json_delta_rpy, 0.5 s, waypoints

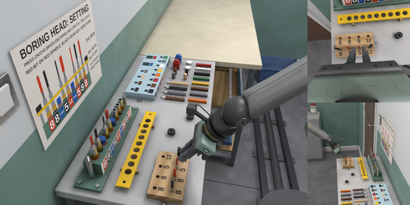R 575 296 914, 57 0 -82, 0 -100 0, 18. Base. Camera 527 861 1515, 19 -79 -59, -97 -22 -2

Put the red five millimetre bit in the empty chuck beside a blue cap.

{"arm": {"position": {"x": 15.0, "y": -0.5, "z": -34.2}}, "base": {"forward": 0.1, "left": 0.2, "turn_left": 0.0}}
